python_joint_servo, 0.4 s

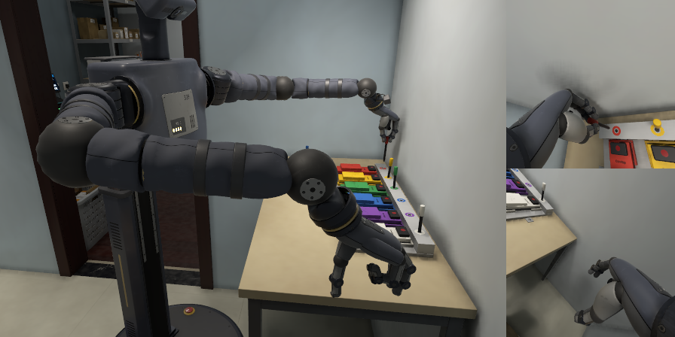R joints 90 47 -96 74 98 -48 -11, 671 -261 982, 0 -1 -100, 82 57 0, 79, tips 15 0 125, 24 93 126, 6 94 126, -10 40 66, -21 39 60. L joints 67 72 -62 63 59 -62 39, 568 672 981, -1 0 -100, -72 -69 0, 5, tips 16 -36 124, 24 -56 125, 6 -57 125, -10 -41 63, -21 -40 57. Torso joints 707. Base. Camera 730 -745 1346, -44 83 -34, 89 46 -1
right.servo_j([1.576, 0.822, -1.675, 1.292, 1.710, -0.840, -0.189])
right.gripper.move(0.079)
right.move_thumb(0.015, 0.000, 0.125)
right.move_index(0.024, 0.093, 0.126)
right.move_middle(0.006, 0.094, 0.126)
right.move_ring(-0.010, 0.040, 0.066)
right.move_little(-0.021, 0.039, 0.060)
left.servo_j([1.164, 1.258, -1.084, 1.105, 1.029, -1.078, 0.673])
left.gripper.move(0.005)
left.move_thumb(0.016, -0.036, 0.124)
left.move_index(0.024, -0.056, 0.125)
left.move_middle(0.006, -0.057, 0.125)
left.move_ring(-0.010, -0.041, 0.063)
left.move_little(-0.021, -0.040, 0.057)
torso.move(0.707)
base.move(0.000, 0.000, 0.000)

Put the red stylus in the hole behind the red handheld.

right.servo_j([1.575, 0.821, -1.675, 1.291, 1.710, -0.840, -0.190])
right.gripper.move(0.080)
left.servo_j([1.111, 1.278, -1.094, 1.173, 1.008, -1.036, 0.756])
left.gripper.move(0.000)
left.move_thumb(0.016, -0.039, 0.124)
left.move_index(0.024, -0.054, 0.125)
left.move_middle(0.006, -0.055, 0.125)
left.move_little(-0.021, -0.039, 0.057)
